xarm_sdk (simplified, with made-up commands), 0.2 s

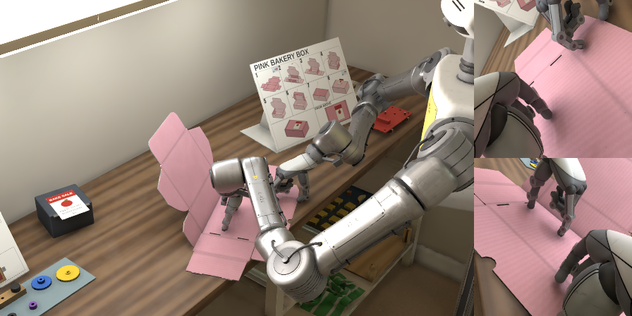R 463 -89 9, 6 18 -98, 91 38 13, 34, tips 14 14 123, 16 83 124, 7 47 80, -11 44 72. L 594 38 17, 14 0 -99, -2 100 -1, 54, tips 11 -3 134, 16 -99 135, 7 -47 80, -10 -44 71. Base. Camera 223 1409 1063, 22 -83 -52, -96 -26 2
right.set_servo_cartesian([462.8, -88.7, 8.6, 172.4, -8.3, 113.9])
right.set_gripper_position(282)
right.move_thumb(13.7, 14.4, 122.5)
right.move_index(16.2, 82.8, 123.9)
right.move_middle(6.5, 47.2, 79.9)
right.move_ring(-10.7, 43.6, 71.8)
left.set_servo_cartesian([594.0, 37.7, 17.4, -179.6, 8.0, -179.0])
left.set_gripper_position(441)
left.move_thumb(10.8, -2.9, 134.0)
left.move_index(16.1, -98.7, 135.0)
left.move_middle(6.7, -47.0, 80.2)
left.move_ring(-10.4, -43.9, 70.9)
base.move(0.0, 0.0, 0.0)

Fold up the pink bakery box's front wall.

right.set_servo_cartesian([468.9, -90.4, 15.7, 172.1, -8.2, 114.2])
right.set_gripper_position(164)
right.move_thumb(15.7, 25.4, 122.5)
right.move_index(15.9, 82.9, 124.1)
right.move_middle(6.5, 46.5, 80.1)
right.move_ring(-11.4, 43.1, 71.5)
left.set_servo_cartesian([592.0, 39.6, 4.3, -180.8, 7.3, -179.6])
left.set_gripper_position(318)
left.move_thumb(10.8, -4.9, 134.0)
left.move_index(20.1, -93.7, 137.0)
left.move_middle(6.7, -47.0, 80.7)
left.move_ring(-10.4, -43.9, 71.0)
base.move(0.1, 0.0, 0.0)
